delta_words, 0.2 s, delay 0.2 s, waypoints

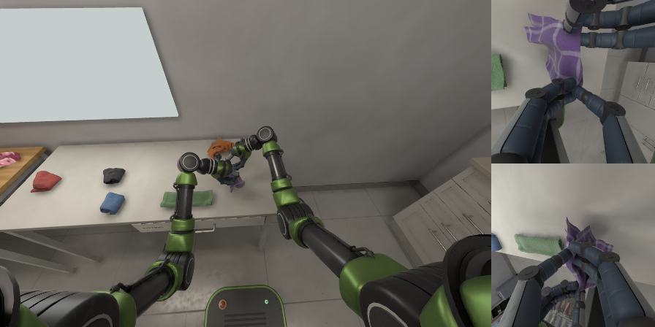R -62 640 539, -39 92 -4, 92 39 5, 0, tips 0 -10 144, 12 2 146, -12 2 147. L -58 640 456, 38 90 20, 92 -40 5, 0, tips 0 6 144, 12 -4 147, -12 -1 145. Base. Head -3 49. Camera 1600, 0 75 66, 100 0 0

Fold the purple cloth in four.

R right 0 tipleft 1t500511495i500492496m500489495 L right 1 away 1 tipnear 5 cw 2 tipright 1t500489495i500511495m500505497 B500500500 E499501
